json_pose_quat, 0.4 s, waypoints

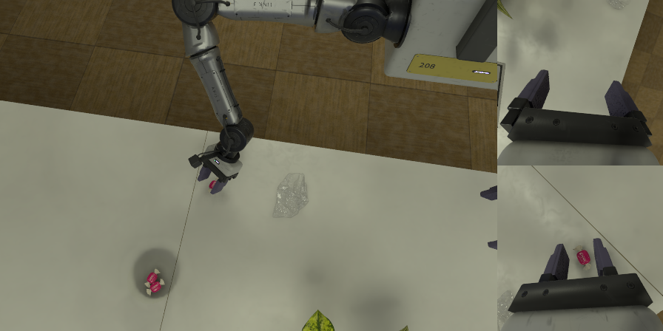R 344 -554 44, 49 -36 -79, -60 -80 0, 43. L 445 67 315, 3 -52 -85, -100 -8 2, 94. Base. Camera 795 -375 1160, -42 -7 -91, -16 99 0
{"right": {"position": [0.344, -0.554, 0.044], "rotation": [0.100, 0.898, -0.301, 0.305], "gripper": 0.043}, "left": {"position": [0.445, 0.067, 0.315], "rotation": [0.188, 0.710, -0.651, 0.193], "gripper": 0.094}, "base": [0.000, 0.000, 0.000]}

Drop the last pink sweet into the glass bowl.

{"right": {"position": [0.344, -0.553, 0.023], "rotation": [0.103, 0.898, -0.296, 0.308]}}
